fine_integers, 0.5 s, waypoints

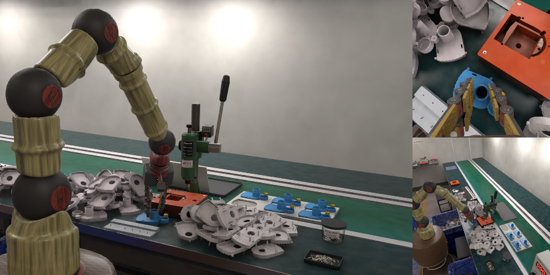R 560 31 48, 31 28 -91, 66 -75 -1, 28. Base. Camera -725 -763 596, 89 42 -20, 43 -90 3
56032,3128,4773,-27388,-10225,-5907,2756,0,0,0

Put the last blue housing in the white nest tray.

54468,-1317,21511,-29900,-9325,-7356,1609,-20,8,2
